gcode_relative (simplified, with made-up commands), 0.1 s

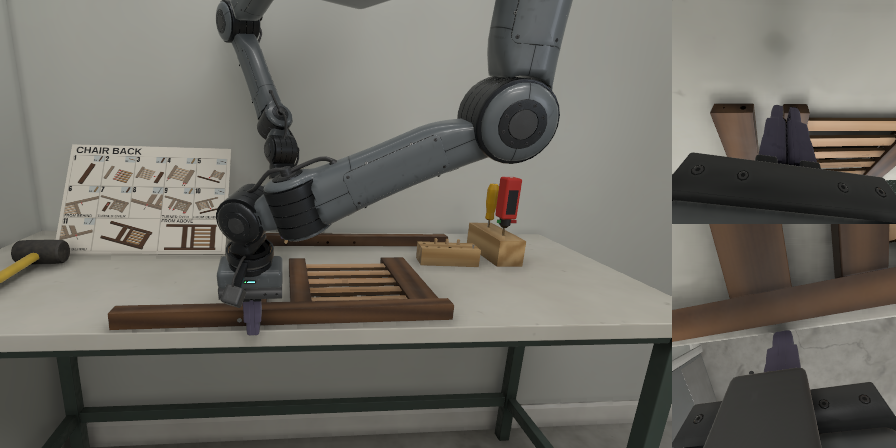R -155 60 19, 12 23 -97, 88 -47 0, 0. L 63 342 75, -5 -24 -97, 81 -58 10, 6. Base. Camera -401 -497 349, 57 78 -25, 81 -58 4

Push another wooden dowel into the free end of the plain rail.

T2 G91 G1 X-12.4 Y7.7 Z-0.1 A-1.5 B2.5 C1.6 S0.0
